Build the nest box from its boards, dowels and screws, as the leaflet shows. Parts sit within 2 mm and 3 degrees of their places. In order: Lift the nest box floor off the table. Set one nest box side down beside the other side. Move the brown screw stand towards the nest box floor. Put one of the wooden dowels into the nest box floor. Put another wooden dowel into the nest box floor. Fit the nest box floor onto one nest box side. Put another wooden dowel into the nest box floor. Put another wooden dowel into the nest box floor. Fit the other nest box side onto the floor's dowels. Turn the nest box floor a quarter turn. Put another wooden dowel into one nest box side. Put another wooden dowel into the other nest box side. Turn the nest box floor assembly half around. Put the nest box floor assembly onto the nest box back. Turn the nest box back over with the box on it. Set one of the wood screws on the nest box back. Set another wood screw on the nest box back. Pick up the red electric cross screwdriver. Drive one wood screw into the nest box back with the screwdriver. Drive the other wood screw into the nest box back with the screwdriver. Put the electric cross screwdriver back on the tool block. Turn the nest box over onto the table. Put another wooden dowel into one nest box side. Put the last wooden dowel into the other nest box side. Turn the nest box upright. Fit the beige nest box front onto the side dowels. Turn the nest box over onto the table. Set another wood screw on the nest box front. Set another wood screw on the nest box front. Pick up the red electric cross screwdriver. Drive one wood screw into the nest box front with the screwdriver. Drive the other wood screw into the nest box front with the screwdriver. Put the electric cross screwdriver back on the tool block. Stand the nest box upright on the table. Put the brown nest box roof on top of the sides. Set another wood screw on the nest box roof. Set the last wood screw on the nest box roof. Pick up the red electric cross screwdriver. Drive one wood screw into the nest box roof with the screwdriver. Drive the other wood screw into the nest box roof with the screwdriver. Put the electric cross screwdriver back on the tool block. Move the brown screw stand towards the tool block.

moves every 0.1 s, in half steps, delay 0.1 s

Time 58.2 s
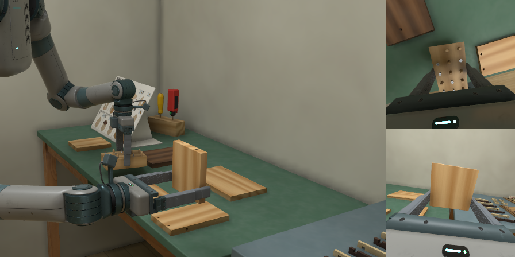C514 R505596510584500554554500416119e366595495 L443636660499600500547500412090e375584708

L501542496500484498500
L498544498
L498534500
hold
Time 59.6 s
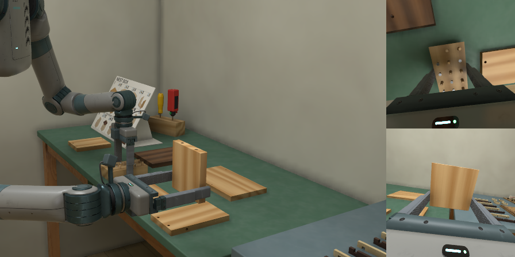C514 R505596510584500554554500416119e366595495 L443644660500600499553500415090e372586705

hold
L498500500
L498490500
L498466500
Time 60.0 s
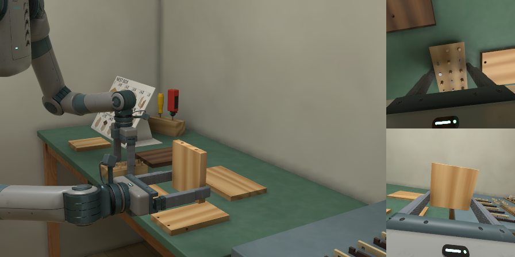C514 R505596510584500554554500416119e366595495 L443644660500600499554500416101e372586705

L498442500
L498424500e532480526
L495422497e544468540
L492428490e548462543
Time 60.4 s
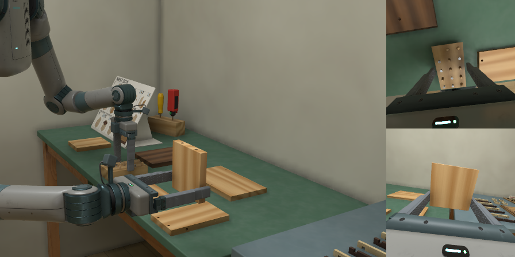C514 R505596510584500554554500416119e366595495 L443635659500600499554499416101e376584708

R496492509 L483442477e547464537
R490480527 L472452459500502500500e547470526
R479482554 L463466443500502500475e547476518
R466500585 L454480432e547480510
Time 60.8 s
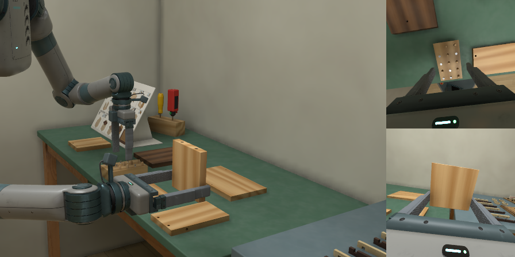C514 R505594512584500554554500416119e364595495 L441626655501600500554500416101e383579713

R457530610 L458502438500500500460e541484507
R454556623 L468528456498500500460e529482510
R454572623 L482538475498500502465e519484512
R455584621 L492530492e510488510
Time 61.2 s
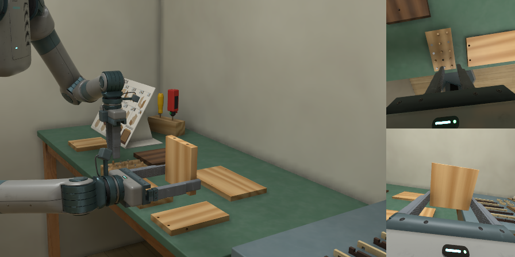C514 R498600529584500554554500416119e357598508 L435627646501600500553500416022e388576715

R456594616 L495514497
R459602610
R462606598
R469604581
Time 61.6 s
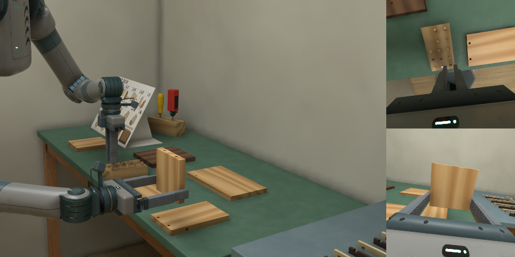C514 R492615547584500554554500416119e352600526 L434630645500600500553500415020e389575715

R476596559500500502500
R483578536
R492562518
R495548507
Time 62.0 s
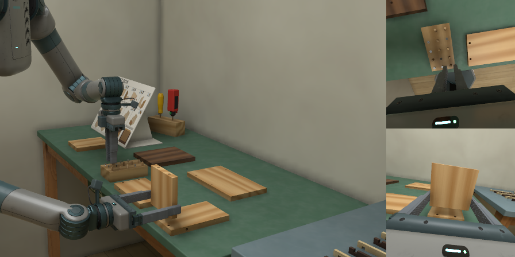C514 R488630557584500554554500416119e353600535 L434630645500600500553500415020e389575715

R498536500
R498522500
hold
hold
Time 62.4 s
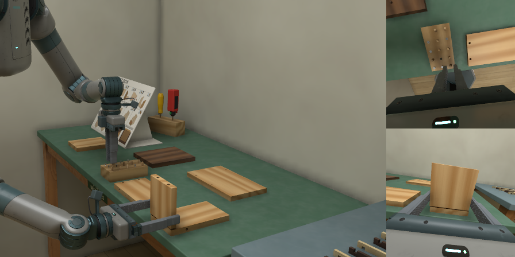C514 R488636558584500554554500416119e355600536 L434630645500600500553500415020e389575715

hold
R498498498 L500512498500500498500
L502526498
L502538498
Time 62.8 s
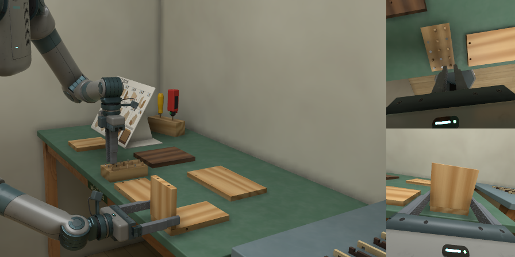C514 R488636558584500554554500416119e355600536 L434632645500600500554500416020e388576715

L500536498
L500526498502500500500
hold
hold
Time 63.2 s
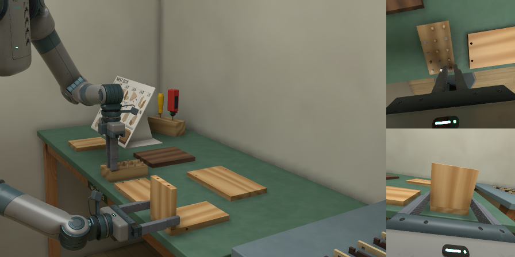C514 R488636558584500554554500416119e355600536 L435637645500600500553500415020e387577714

hold
L498498500
L498498500500500500480
hold
hold
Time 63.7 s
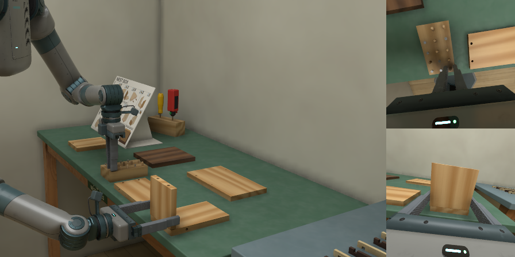C514 R488636558584500554554500416119e355600536 L435637645500600500553500415006e387577714

hold
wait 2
L498474498
L499448496
L507422484e542488497
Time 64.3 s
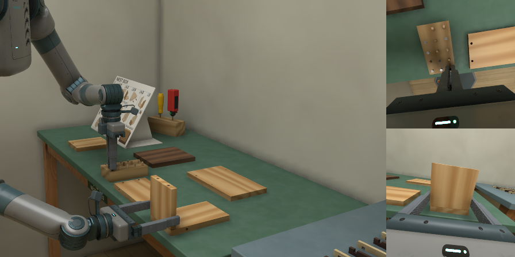C514 R488636558584500554554500416119e355600536 L435634645500600500554500416006e387576715

L517412466e580478491
L534410433500500500500e629466473
L553412404e670450454
L566418381e694432432
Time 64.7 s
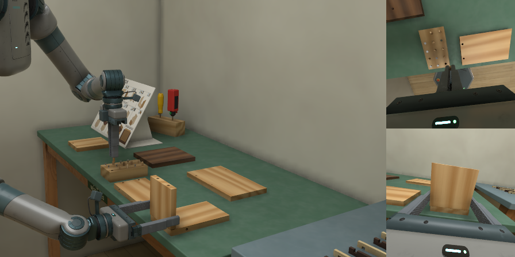C514 R488636558584500554554500416119e355600536 L438622639501600500554500416006e397574713

L572424371e697414417
L574430365e690396407
L574436363e678382399
L576442360e651392389
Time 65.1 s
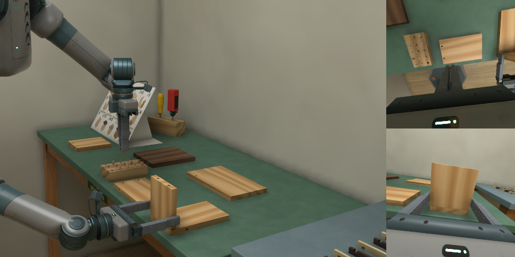C514 R488636558584500554554500416119e355600536 L452609616500600501554500416006e436557697

L576446360e627400380
L577450358e602416371
L579452358e581430365
L579456358
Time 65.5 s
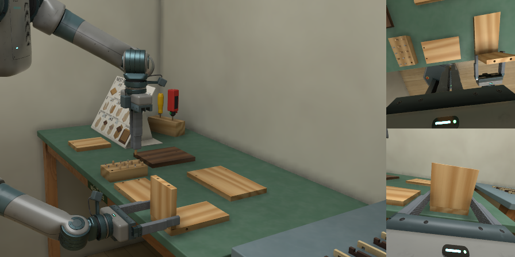C514 R488636558584500554554500416119e355601536 L464601593500600501554501416006e455542676

L579460356
L579468356
L579474356
L579486358
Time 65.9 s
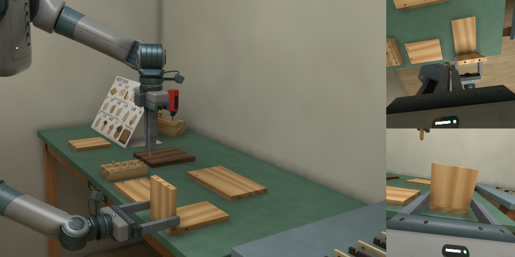C514 R488636558584500554554500416119e355600536 L476596573499600501554501416006e460537658

L575498367e502464354
L557522397
L536540433
L517536467
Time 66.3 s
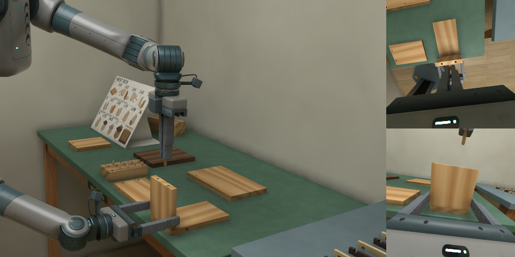C514 R488636557584500554554500416119e355600536 L488597551499600501554501416006e461532631

L506524490
hold
hold
hold
